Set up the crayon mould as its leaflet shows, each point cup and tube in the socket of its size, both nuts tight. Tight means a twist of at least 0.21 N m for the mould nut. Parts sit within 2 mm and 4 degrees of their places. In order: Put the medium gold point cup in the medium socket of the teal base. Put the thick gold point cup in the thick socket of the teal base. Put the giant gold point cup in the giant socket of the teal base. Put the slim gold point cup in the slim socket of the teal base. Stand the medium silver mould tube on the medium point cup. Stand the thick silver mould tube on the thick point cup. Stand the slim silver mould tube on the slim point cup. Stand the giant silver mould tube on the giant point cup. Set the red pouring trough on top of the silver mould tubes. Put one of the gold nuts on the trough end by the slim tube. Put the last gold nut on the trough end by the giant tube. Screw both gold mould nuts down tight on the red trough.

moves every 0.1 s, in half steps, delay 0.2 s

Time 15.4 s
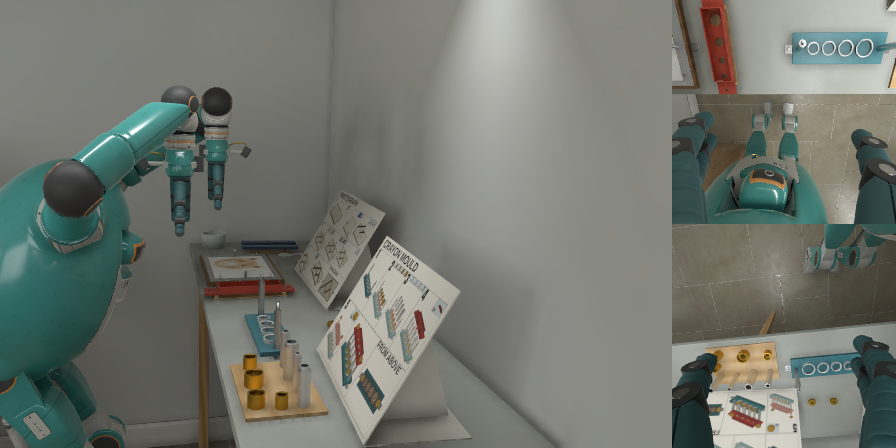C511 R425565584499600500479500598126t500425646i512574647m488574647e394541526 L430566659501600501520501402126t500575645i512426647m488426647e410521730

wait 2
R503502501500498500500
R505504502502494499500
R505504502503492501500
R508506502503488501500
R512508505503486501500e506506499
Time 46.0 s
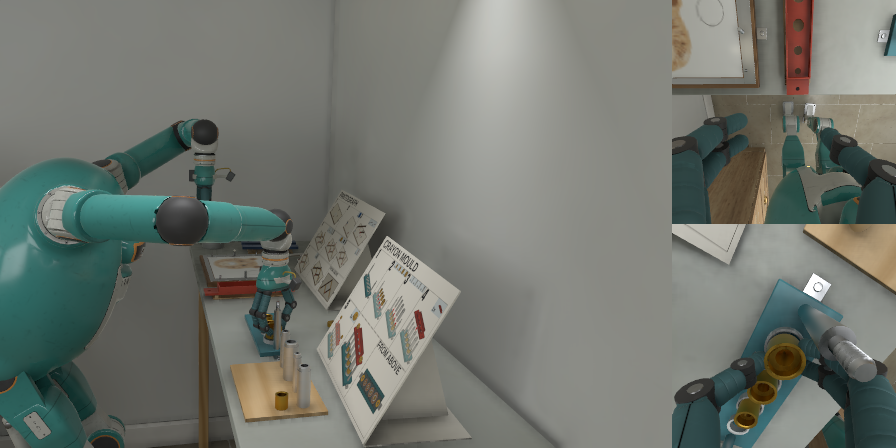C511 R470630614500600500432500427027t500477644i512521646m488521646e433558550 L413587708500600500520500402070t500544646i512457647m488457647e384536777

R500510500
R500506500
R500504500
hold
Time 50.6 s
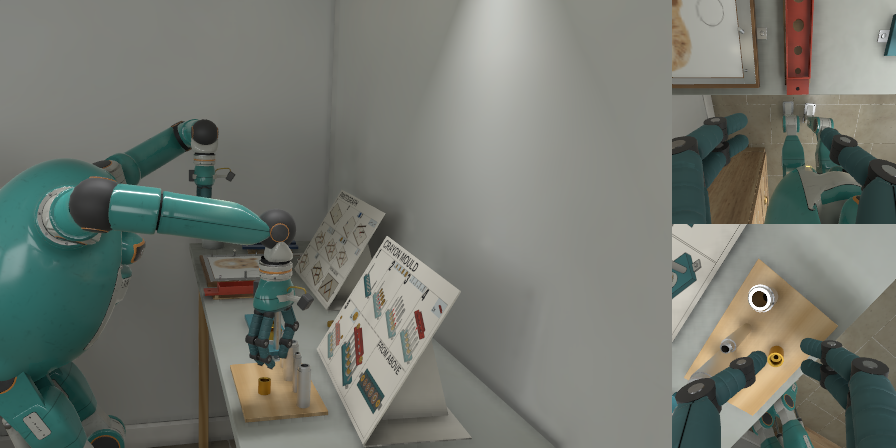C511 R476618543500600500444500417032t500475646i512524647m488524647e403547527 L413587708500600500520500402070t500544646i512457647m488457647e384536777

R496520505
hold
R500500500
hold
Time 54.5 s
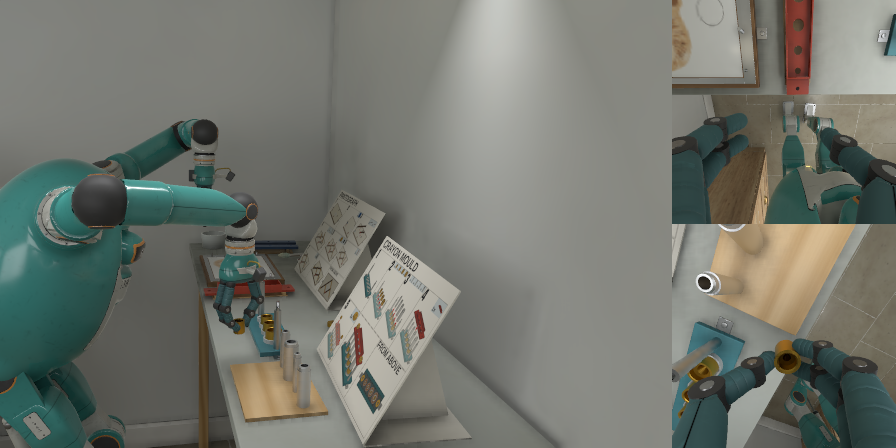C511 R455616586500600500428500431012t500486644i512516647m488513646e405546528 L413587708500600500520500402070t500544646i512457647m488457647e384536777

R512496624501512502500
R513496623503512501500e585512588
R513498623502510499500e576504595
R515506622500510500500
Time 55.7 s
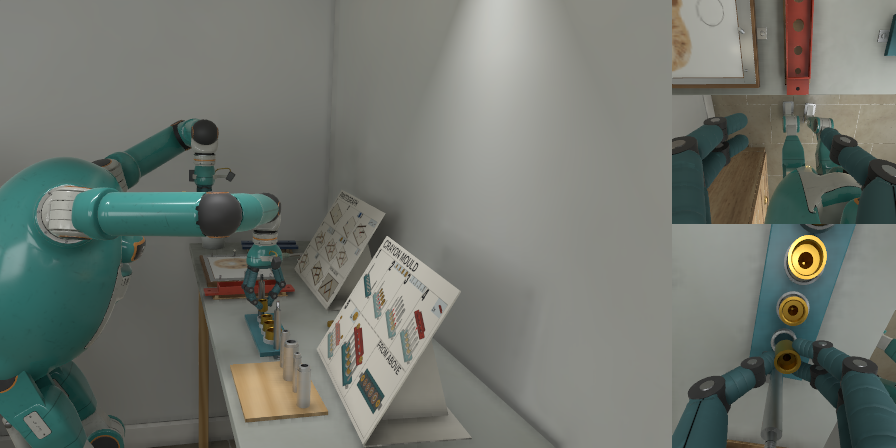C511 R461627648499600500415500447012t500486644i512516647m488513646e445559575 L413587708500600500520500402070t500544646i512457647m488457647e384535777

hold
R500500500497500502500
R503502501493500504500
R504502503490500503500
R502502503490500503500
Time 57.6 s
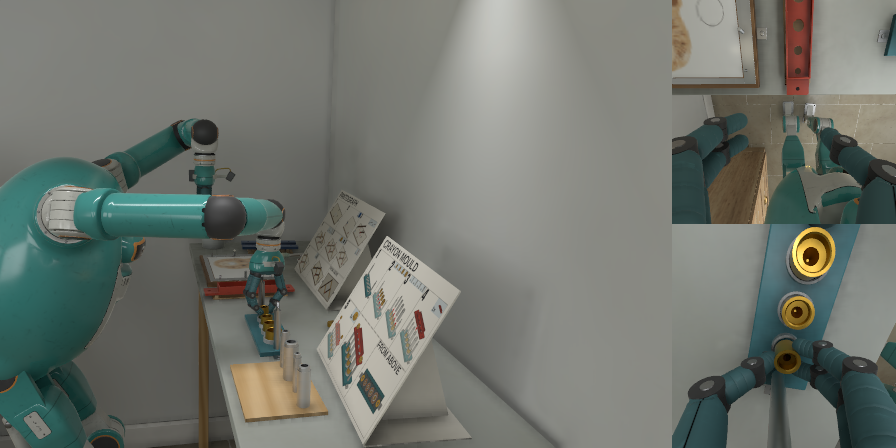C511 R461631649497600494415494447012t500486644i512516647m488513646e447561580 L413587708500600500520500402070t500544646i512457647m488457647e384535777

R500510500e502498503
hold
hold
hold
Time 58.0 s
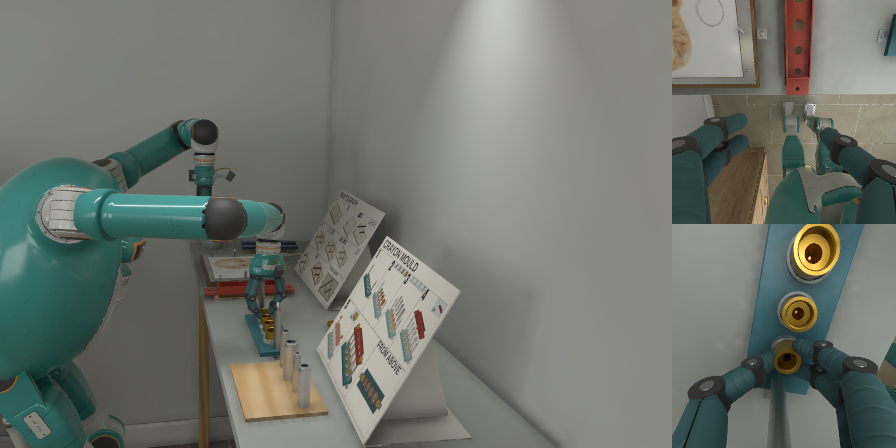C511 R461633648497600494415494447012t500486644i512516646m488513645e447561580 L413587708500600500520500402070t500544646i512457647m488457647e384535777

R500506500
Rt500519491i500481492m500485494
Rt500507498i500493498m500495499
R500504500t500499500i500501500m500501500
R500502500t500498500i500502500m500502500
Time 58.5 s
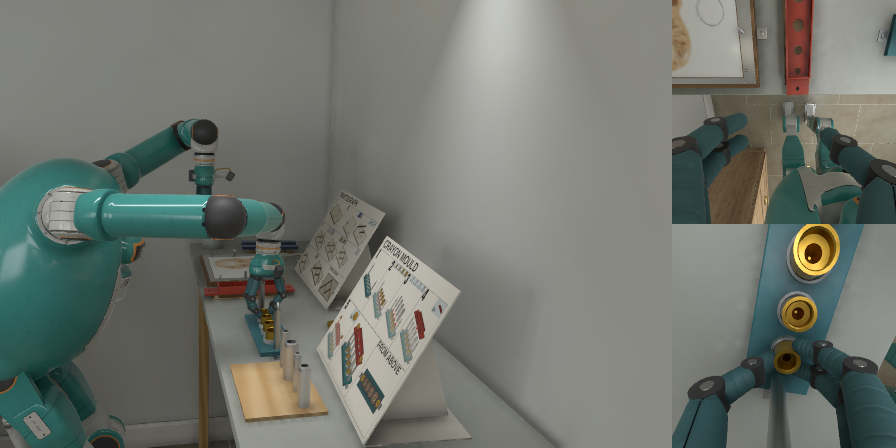C511 R461633648497600493415494447012t500485644i512516646m488513645e447561580 L413587708500600500520500402070t500544646i512457647m488457647e384536777

Rt500498499i500503500m500503500
R500500500t500497499i500504500m500504500
R500496500t500493500i500507500m500509501
R500480500i500507500m500510501
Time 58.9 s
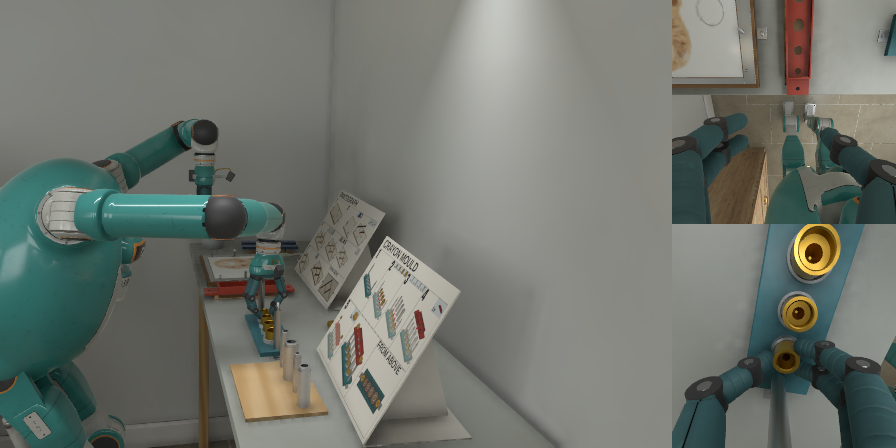C511 R461633649497600493415494447017t500482645i512518646m488515645e447561580 L413587708500600500520500402070t500544646i512457647m488457647e384536777

R501462497500498500500t500497501i500503500m500504501
R505442484500494500500i500499500
R508428466503490501500
R515426437503486501500i500499500
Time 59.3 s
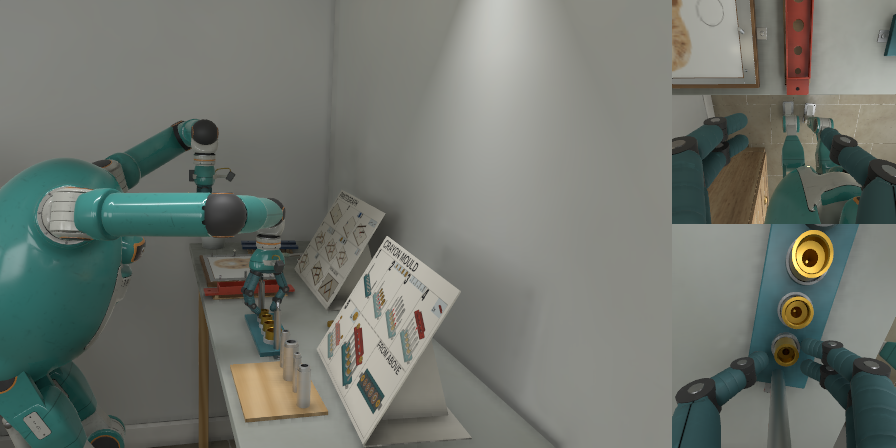C511 R462628648497600494415494447031t500476645i512524646m488524646e447559579 L413587708500600500520500402070t500544646i512457647m488457647e384536777

R523434414503482501500
R529444399503482501500
R530452389502482499500
R531456387502482499500
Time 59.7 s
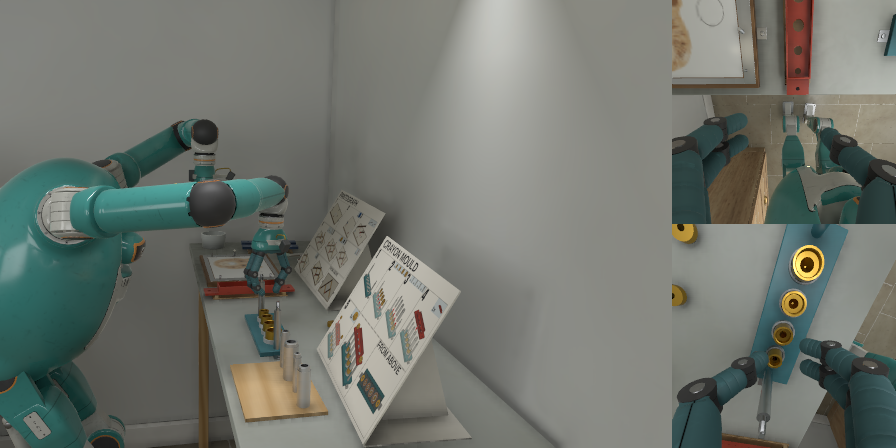C511 R465613636497600495421495438029t500476645i512523646m488523647e442552567 L413587708500600500520500402070t500544646i512457647m488457647e384536777

R531462387502482499500e449480428
R531470387502482499500
R530478389502484499500
R528494402502486499500
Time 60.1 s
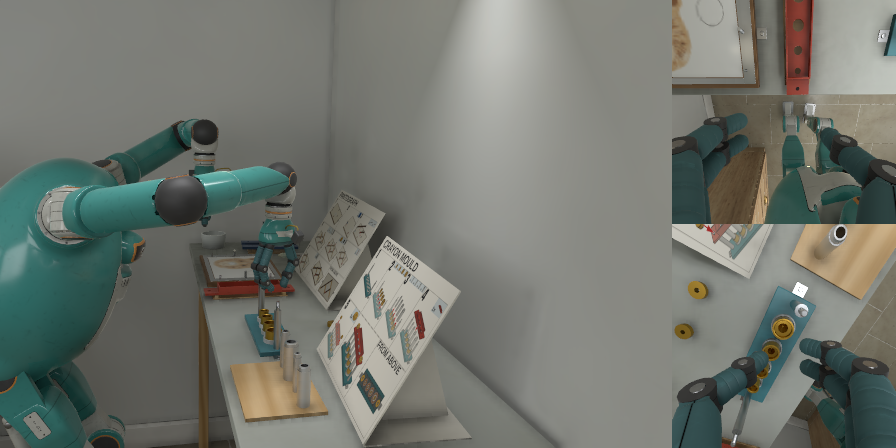C511 R472603611498600497430497428029t500476645i512523646m488523647e431548550 L413587708500600500520500402070t500544646i512457647m488457647e384536777

R522510417502486499500
R519532435502486499500
R514548451500488500500
R510552472500492500500
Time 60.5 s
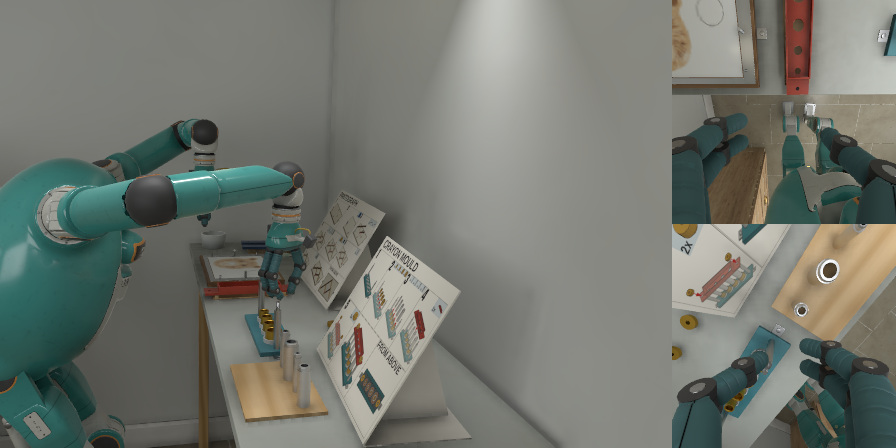C511 R477602589499600499439499421029t500476645i512523646m488523647e422547540 L413587708500600500520500402070t500544646i512457647m488457647e384536777

R503542489501494497500
R501524497
hold
hold
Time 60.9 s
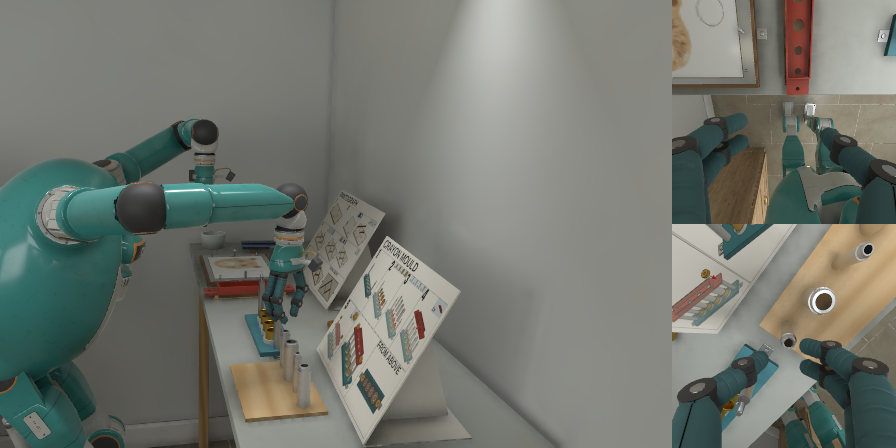C511 R479612582499600500445500417029t500476645i512523646m488523647e419550537 L413587708500600500520500402070t500544646i512457647m488457647e384536777

hold
R499512498
R499526494
R499542494
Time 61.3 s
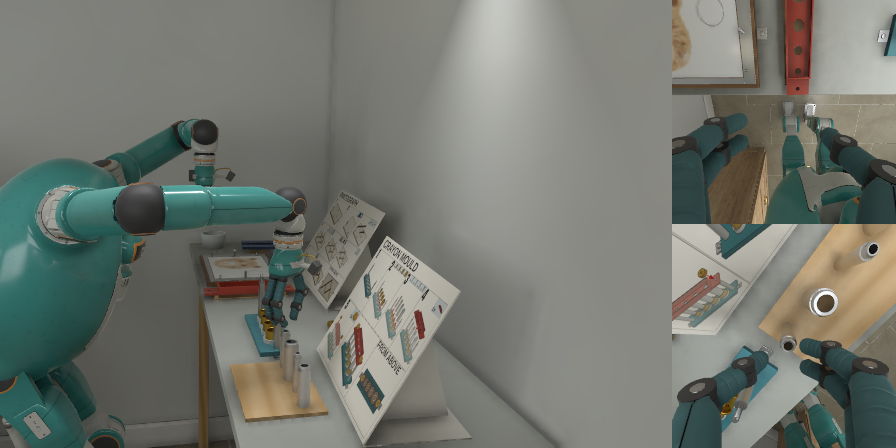C511 R479613582500600500445500416029t500476645i512523646m488523647e419550537 L413587708500600500520500402070t500544646i512457647m488457647e384536777

R500550500
R501544502
R500532500e505502502
R500518500
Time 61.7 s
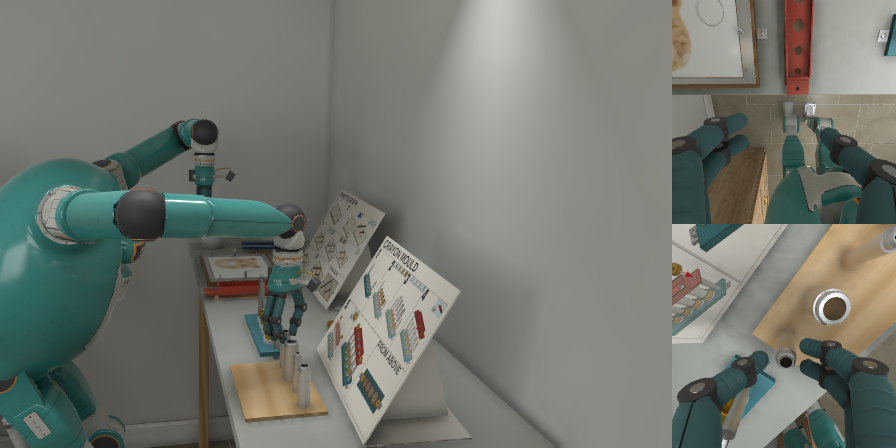C511 R479622582500600500445500416029t500476645i512523646m488523647e420553537 L413587708500600500520500402070t500544646i512457647m488457647e384536777

R500504500500500500500
R500500500
Rt500504500i500497500m500495500
Rt500512500i500489500m500488500
Ri500489500m500488500
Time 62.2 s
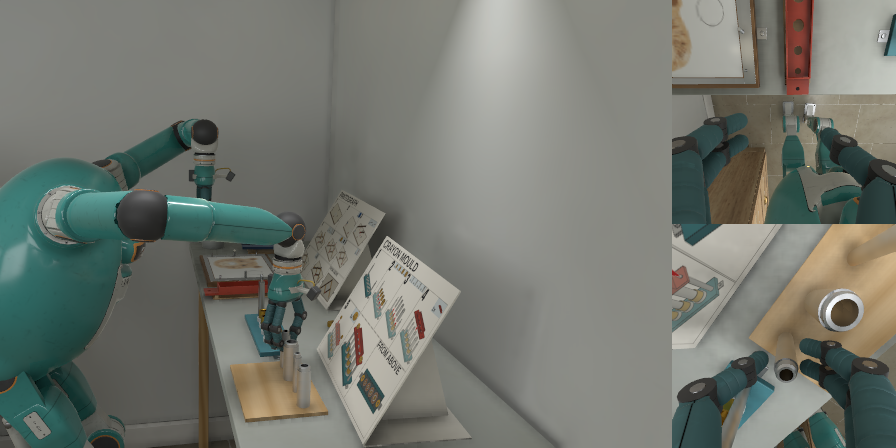C511 R479625582500600500445500416029t500477645i512523646m488523647e420553537 L413587708500600500520500402070t500544646i512457647m488457647e384536777

Rt500505500i500494500m500494500
Ri500500499
Rt500508497i500495498m500495498
Rt500515493i500490496m500490495
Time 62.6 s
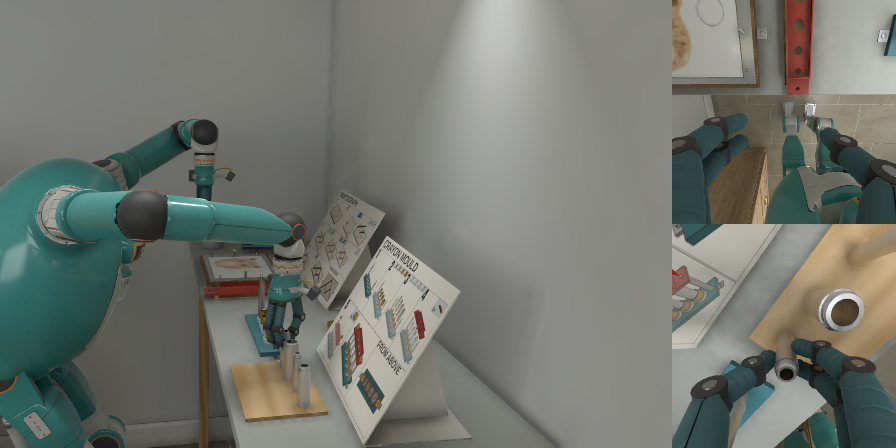C511 R479625582500600500445500416012t500485646i512515647m488513647e420553537 L413587708500600500520500402070t500544646i512457647m488457647e384536777

Rt500514494
Ri500489496m500490496
hold
hold
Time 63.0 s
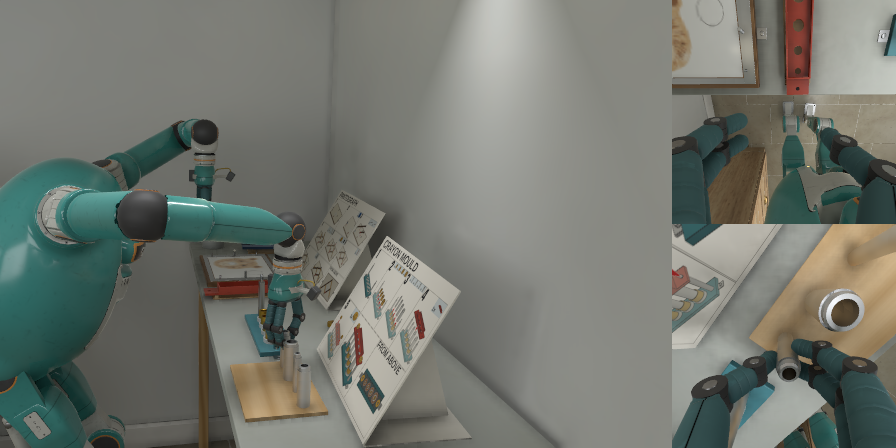C511 R479625582500600500445500416009t500487645i512515646m488512646e420553537 L413587708500600500520500402070t500544646i512457647m488457647e384536777

R500484500m500491497
R500466500
R497448504500498500500
R492438507500496500500
R480438518500494500500t500514494i500488496m500489496
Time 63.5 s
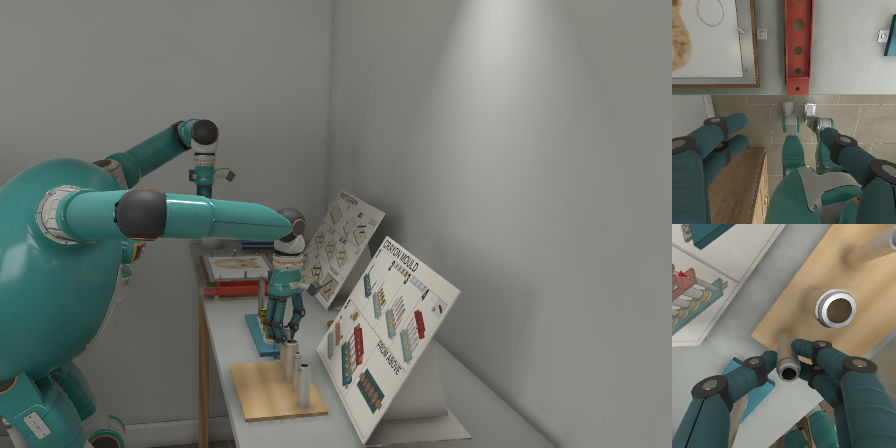C511 R479622582500600500445500416009t500487645i512515646m488512646e420552537 L413587708500600500520500402070t500544646i512457647m488457647e384536777

R464446534500492500500t500515493i500486495m500488495
R445464553500490500500t500517492i500485494m500487494
R432482567499490503500
R434496578499490503500
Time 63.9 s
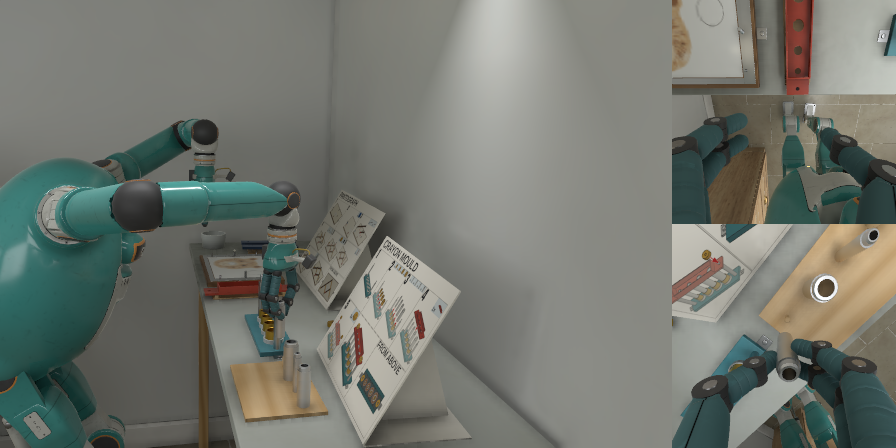C511 R475609586500600500449500414009t500487645i512515646m488512646e418549536 L413587708500600500520500402070t500544646i512457647m488457647e384536777

R443502587500490500500m500488495e525494525
R461504595500490500500
R482504599501490502500
R503504604501488502500
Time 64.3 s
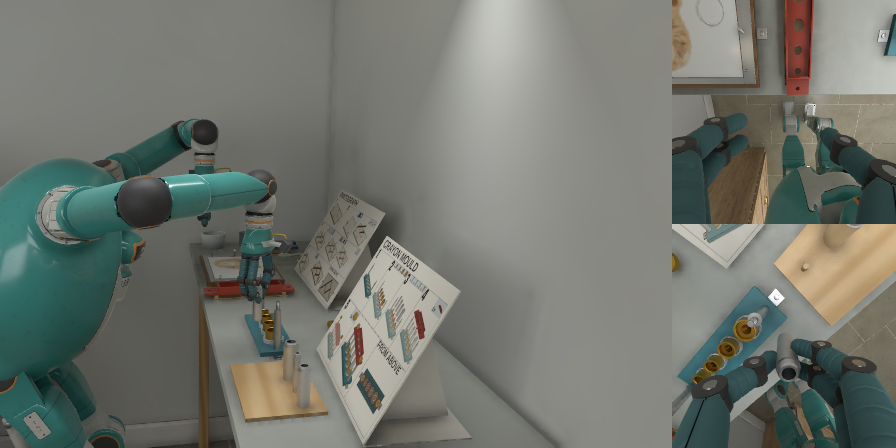C511 R461607602500600499456499410009t500487645i512514646m488511646e421547539 L413587708500600500520500402070t500544646i512457647m488457647e384536777

R517508605501488502500
R524514597502490499500
R522524581502492499500
R516530553500494500500
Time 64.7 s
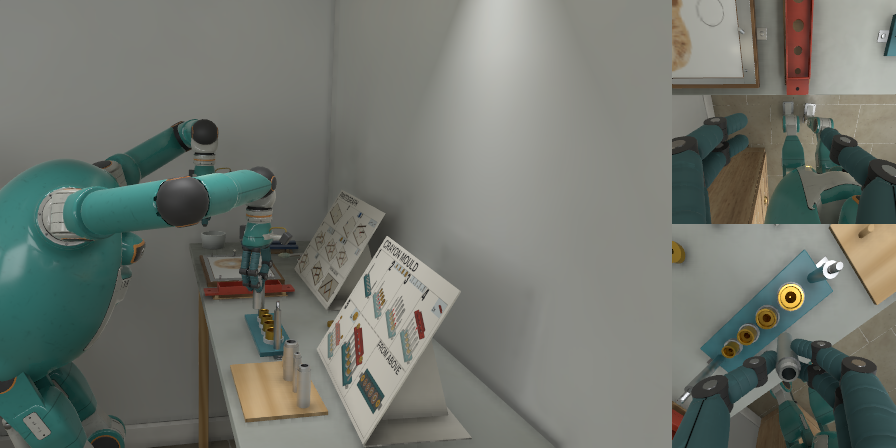C511 R460608625499600499464499407009t500487645i512514646m488511646e435550555 L413587708500600500520500402070t500544646i512457647m488457647e384536777

R507530526500496500500
R503518510502498499500
R501506502
hold
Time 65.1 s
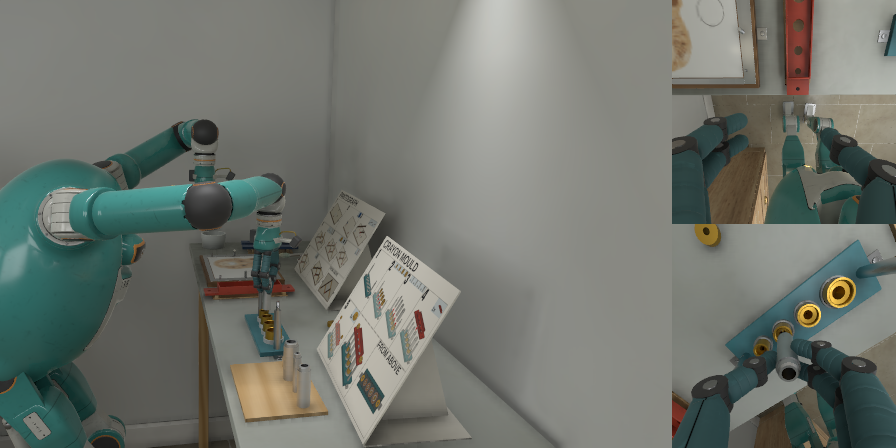C511 R464614638499600499468499405009t500487645i512514646m488511646e442554566 L413587708500600500520500402070t500544646i512457647m488457647e384536777

hold
hold
R499504498
R499508498
R500510500
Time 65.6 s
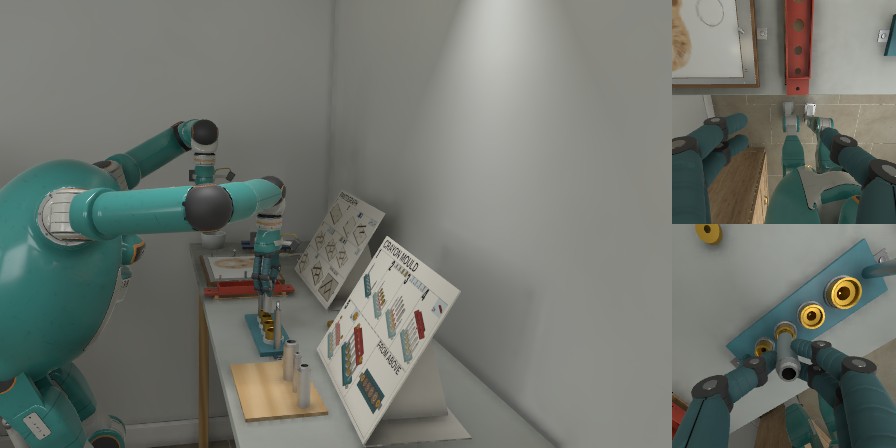C511 R464615638499600500468500405009t500487645i512514646m488511646e442554566 L413587708500600500520500402070t500544646i512457647m488457647e384536777

R500510500
R500512500
R500512500
R500510500e500496504
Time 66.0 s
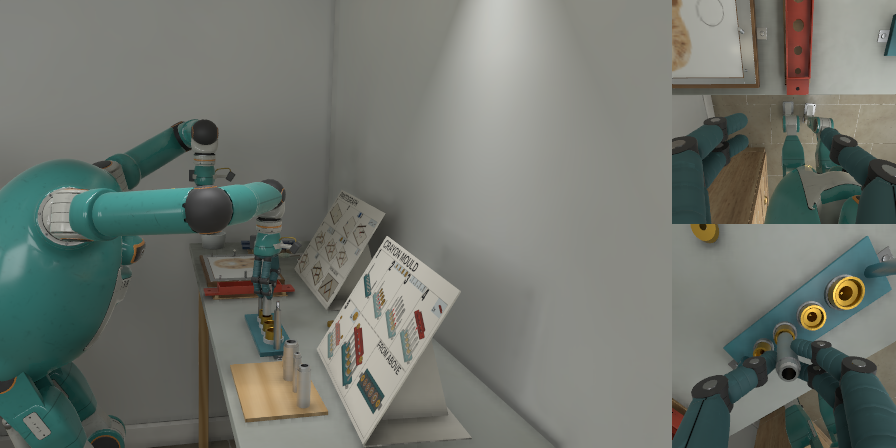C511 R464617638499600500468500405009t500487645i512514646m488511646e442555566 L413587708500600500520500402070t500544646i512457647m488457647e384536777

R500510500
R500510500
R500512500
hold
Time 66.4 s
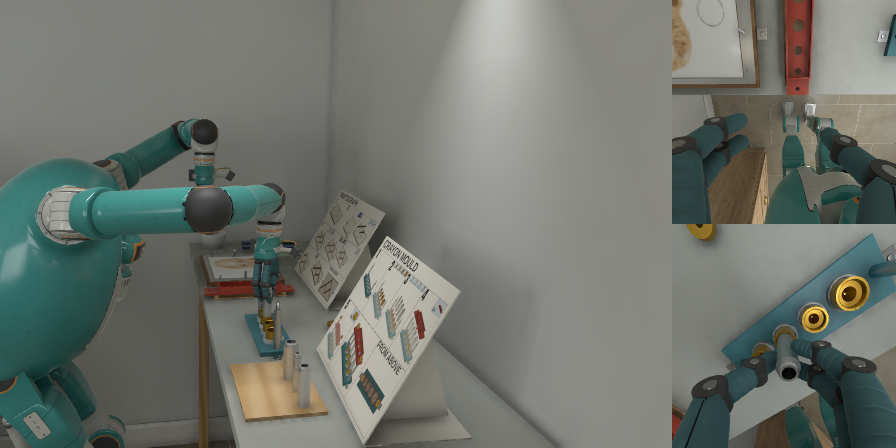C511 R464619638499600500468500405009t500487645i512514646m488511646e442555566 L413587708500600500520500402070t500544646i512457647m488457647e384536777

R500502500
hold
hold
Rt500509496i500492497m500494498
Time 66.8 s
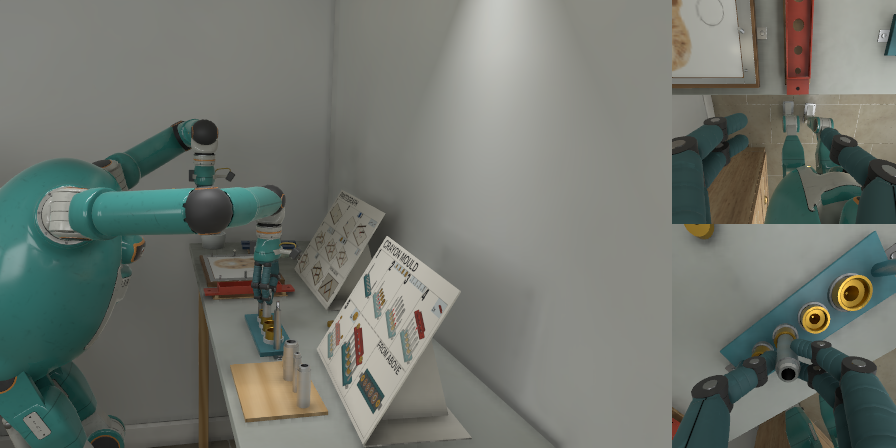C511 R464620638499600500468500405009t500487645i512514646m488511646e442555566 L413587708500600500520500402070t500544646i512457647m488457647e384536777

R500500500t500501500i500499500m500499500
R500498500t500499500i500501500m500501500
Rt500498500i500503500m500503500
R500498500t500497500i500504500m500504500
R500494500t500492500i500508500m500509500
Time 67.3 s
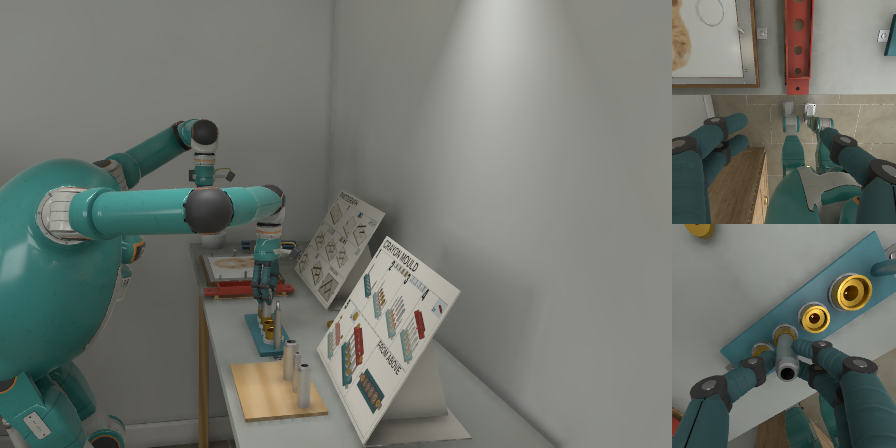C511 R464620638499600500468500405012t500485646i512516647m488513647e442555566 L413587708500600500520500402070t500544646i512457647m488457647e384536777

R500478500t500492500m500509500
R500462500i500503500m500506500
R500448496t500498500
R503438489t500497500i500502500m500503500
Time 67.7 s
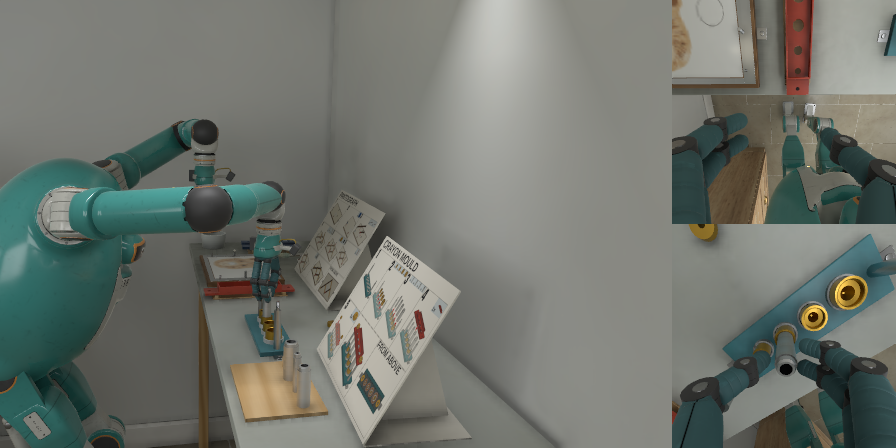C511 R464616638500600500468500405028t500477646i512523647m488521647e442554566 L413587708500600500520500402070t500544646i512457647m488457647e384536777

R509440467
R516448443500502500500
R523466414
R529482392500502500500
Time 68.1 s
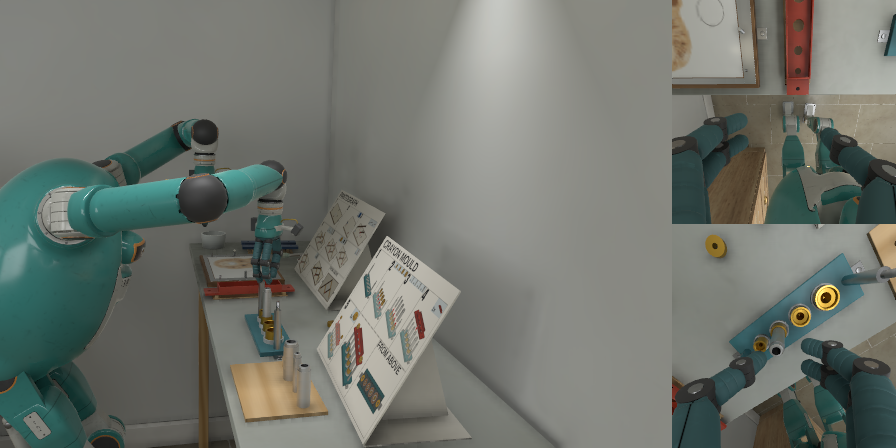C511 R465604633500600500468500405033t500474646i512525647m488524647e440549564 L413587708500600500520500402070t500544646i512457647m488457647e384536777

R532498381498504501500
R533506379e449496437
R533508379500502500500
R533508379
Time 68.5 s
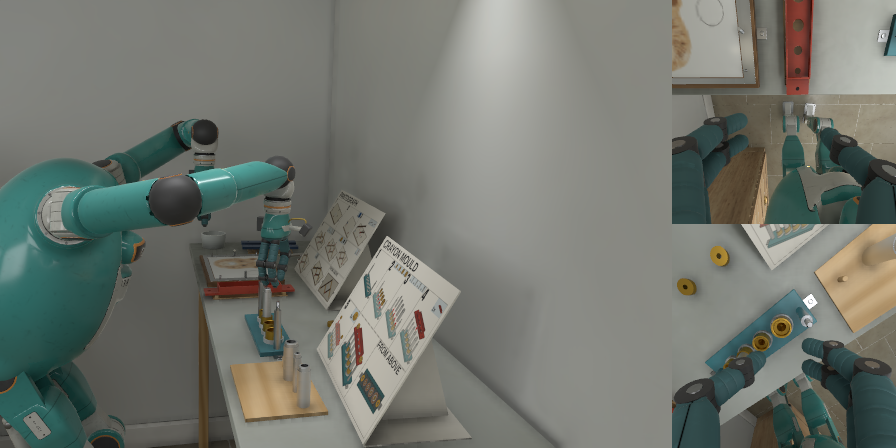C511 R472601609499600500466500406034t500474646i512525647m488525647e431548549 L413587708500600500520500402070t500544646i512457647m488457647e384536777

R534510380499502498500
R534510380499504498500
R534510380
R532510381498502501500
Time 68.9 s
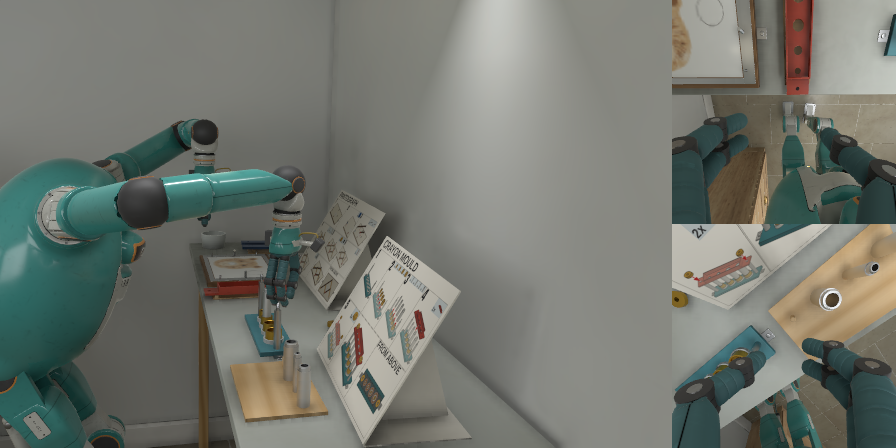C511 R479603583500600500464500407034t500474646i512525647m488525647e420548538 L413587708500600500520500402070t500544646i512457647m488457647e384536777

R532510381498504501500
R532512381
R529518392499502498500e497500499
R526526410499502498500e506504503
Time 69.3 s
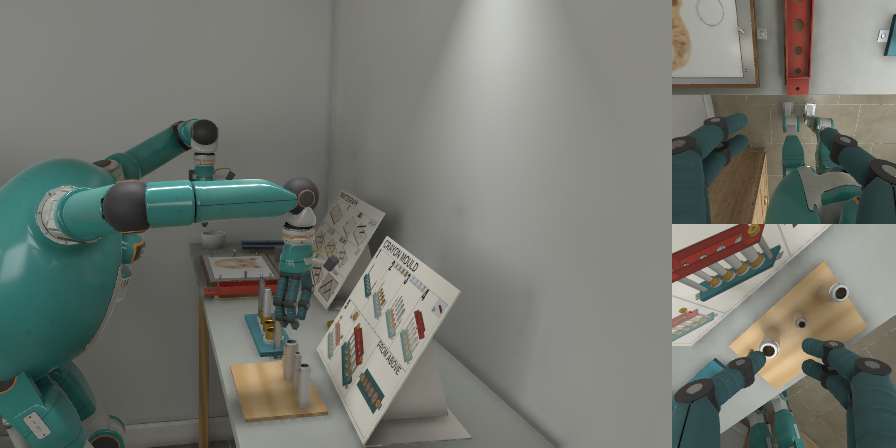C511 R486605556499600500462500408034t500474646i512525647m488525647e415549534 L413587708500600500520500402070t500544646i512457647m488457647e384536777

R517530440
R509532470
R504520491
R502508499
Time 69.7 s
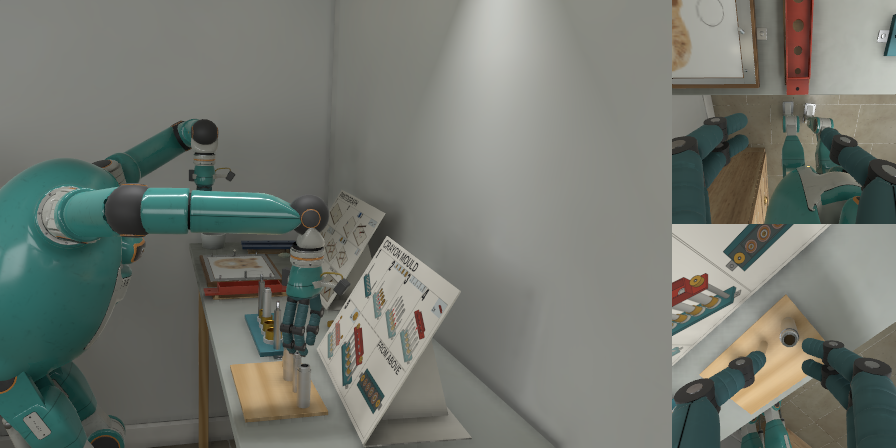C511 R491611539499600500461500408034t500474646i512525647m488525647e416551534 L413587708500600500520500402070t500544646i512457647m488457647e384536777

hold
hold
R502512499
R501526497
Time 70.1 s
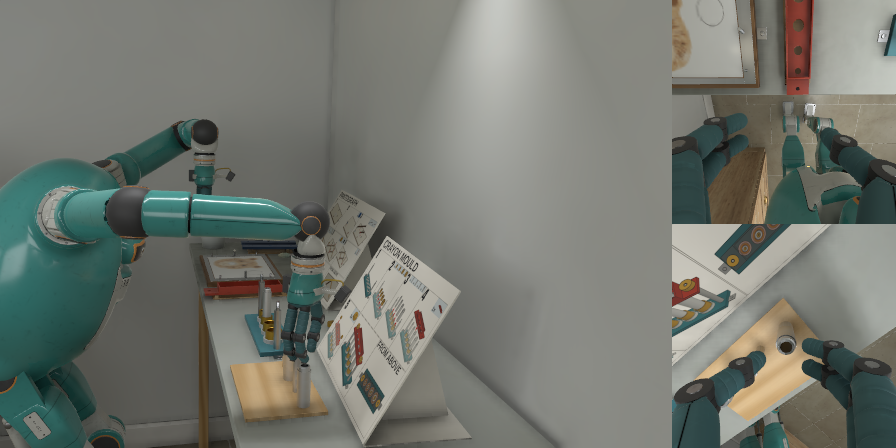C511 R491613538499600500461500408034t500474646i512525647m488525647e416552534 L413587708500600500520500402070t500544646i512457647m488457647e384536777

R502540499
R500548500
R500544500
R500532500
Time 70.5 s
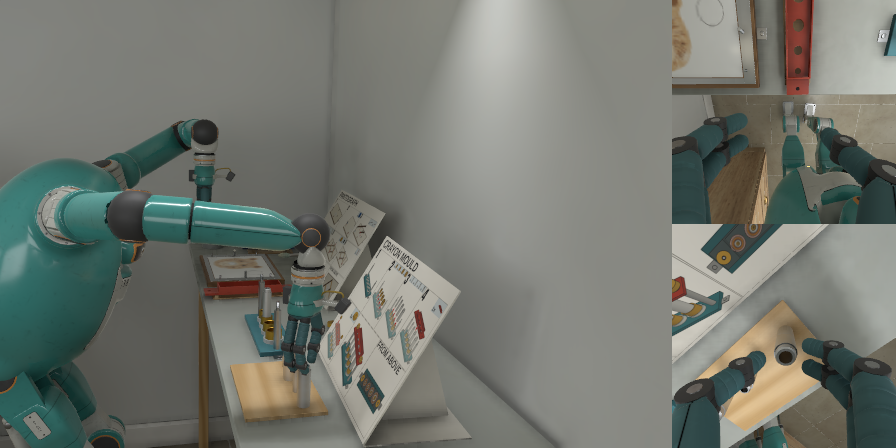C511 R491619538499600500461500408034t500474646i512525647m488525647e417553534 L413587708500600500520500402070t500544646i512457647m488457647e384536777

R500516500
hold
R500500500
Rt500505500i500496500m500496500
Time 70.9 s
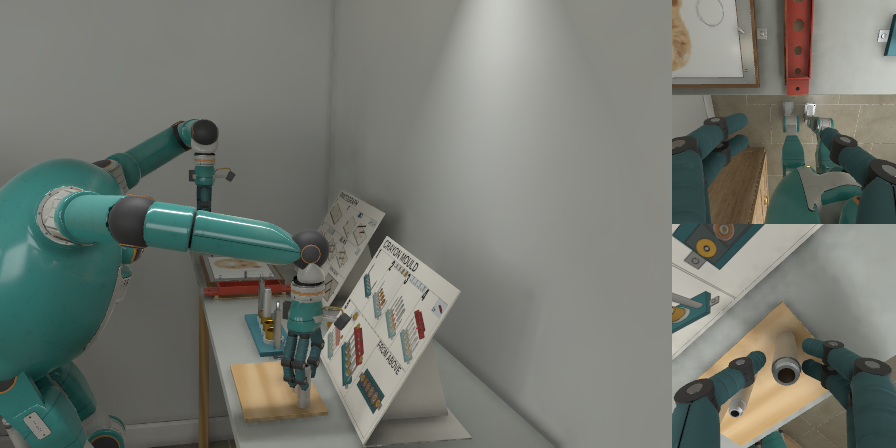C511 R491625538499600500461500408034t500474646i512525647m488525647e417555534 L413587708500600500520500402070t500544646i512457647m488457647e384536777

Rt500512500i500488500m500488500
Rt500507500i500494500m500495500
Rt500508497i500493498m500493498
Rt500517492i500487495m500486495
Rt500526486i500479491m500478491
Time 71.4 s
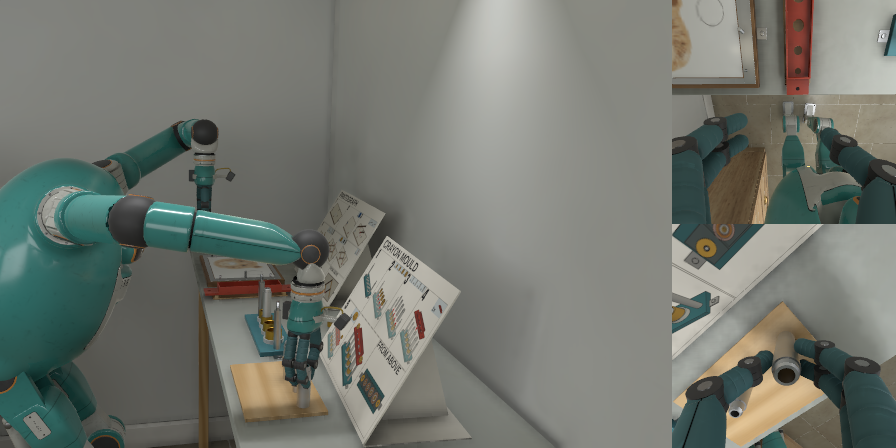C511 R491625538499600500461500408019t500482646i512518647m488518647e417555534 L413587708500600500520500402070t500544646i512457647m488457647e384536777

Rt500526486i500479491m500478490
Rt500525487
Ri500481492
hold
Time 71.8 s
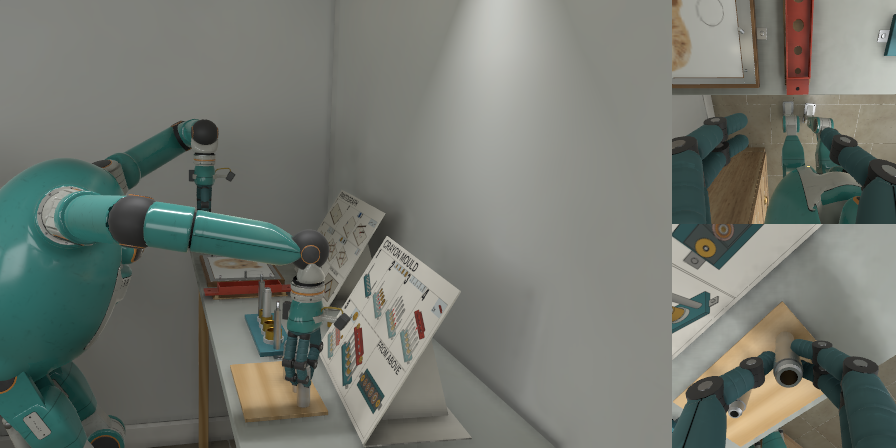C511 R491625538499600500461500408013t500485644i512514645m488516646e417556534 L413587708500600500520500402070t500544646i512457647m488457647e384536777

Rm500478490
R500496500
R500482500
R500462500
R499440503500502500500
R498424508
R494418522
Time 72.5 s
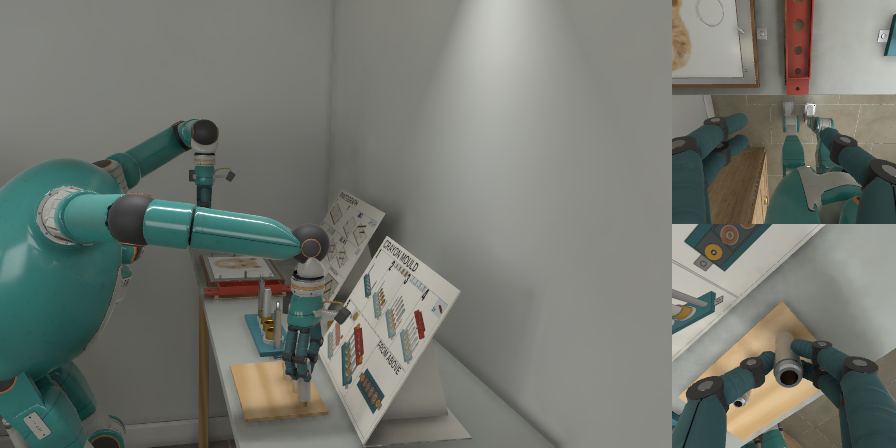C511 R491621538500600500461500408013t500485644i512514645m488516646e417554534 L413587708500600500520500402070t500544646i512457647m488457647e384536777

R489420538
R483428555
R479436573
R474448590
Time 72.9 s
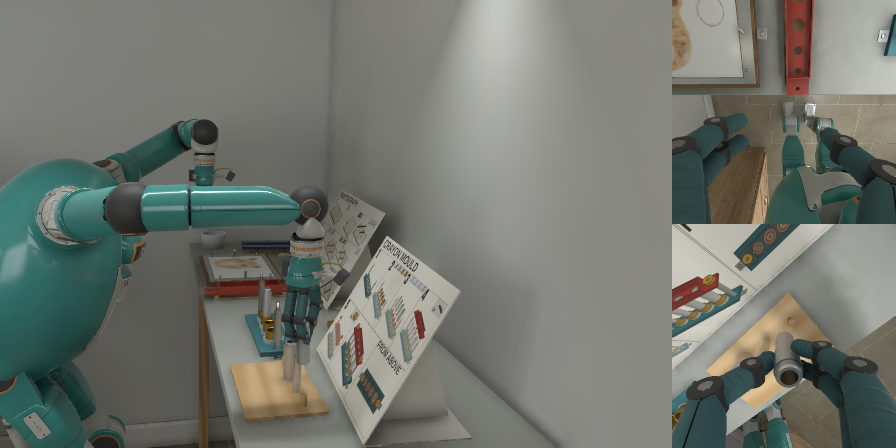C511 R490604543500600500460500408013t500485644i512514645m488516646e416550534 L413587708500600500520500402070t500544646i512457647m488457647e384536777

R472458602
R471470612e513484516
R468480619
R467488621
